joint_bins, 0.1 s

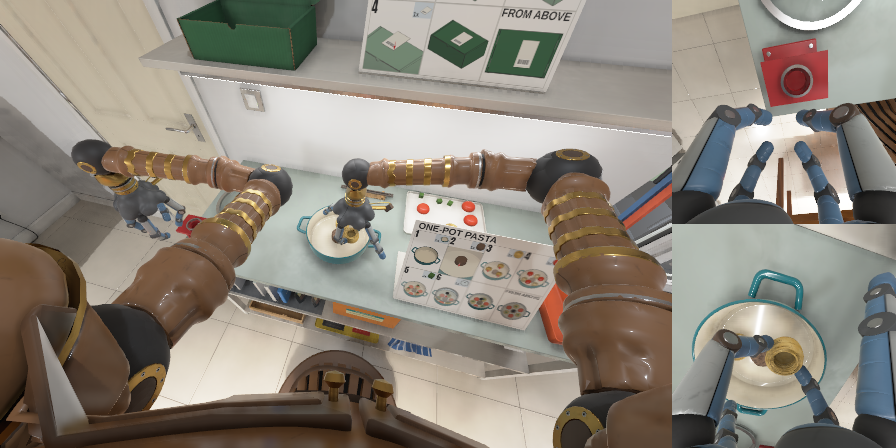R joints 22 83 -106 106 79 -76 -58, 581 29 108, 0 0 -100, -81 58 0, 50, tips 0 -34 179, 138 0 165, 0 35 179, -131 0 169. L joints -6 67 86 108 -69 -101 21, 475 649 170, 0 0 -100, 50 -87 0, 54, tips 0 37 179, 36 0 179, 0 -36 179, -36 0 179. Torso joints 444. Base. Camera 111 13 818, 58 9 -81, 15 -99 0

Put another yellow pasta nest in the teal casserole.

127 125 126 125 125 130 127 46 128 128 128 128 128 128 128 128 128 128 128 128 128 128 128 128 128 128 128 71 128 128 128 128 128 128 128 128 128 128 128 128 128 128 128 128
